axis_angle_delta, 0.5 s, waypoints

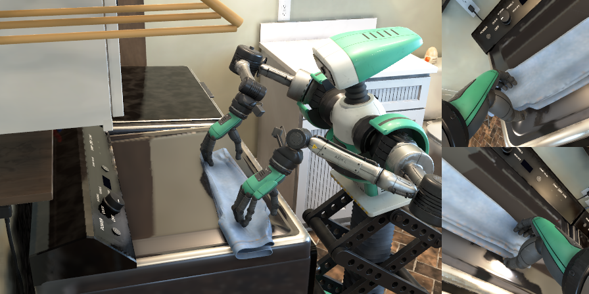R 479 -26 987, -9 1 -100, 100 1 -9, 69, tips 15 5 124, 21 89 125, 4 89 125, -12 89 122, -28 90 109. L 482 289 987, -8 0 -100, -100 1 8, 68, tips 15 -6 124, 21 -88 126, 4 -89 125, -13 -89 122, -27 -89 109. Base. Camera 892 1421 1734, -24 -87 -43, -96 26 1

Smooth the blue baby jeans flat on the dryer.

right position: 0.0 1.4 -0.4; rotation: 0.09 0.97 0.24 0.8; gripper: 6.9; thumb: 0.0 -0.1 0.0; index: 0.0 0.0 0.0; middle: 0.0 0.1 0.1; ring: 0.0 0.1 0.0; little: 0.0 0.0 0.1
left position: 0.0 1.4 -0.5; rotation: -0.03 0.99 0.13 1.4; gripper: 6.8; thumb: 0.0 0.0 0.0; index: 0.0 0.1 0.0; middle: -0.1 -0.2 0.0; ring: 0.0 0.1 0.0; little: -0.1 -0.1 0.0
base: 0.0 0.0 0.0
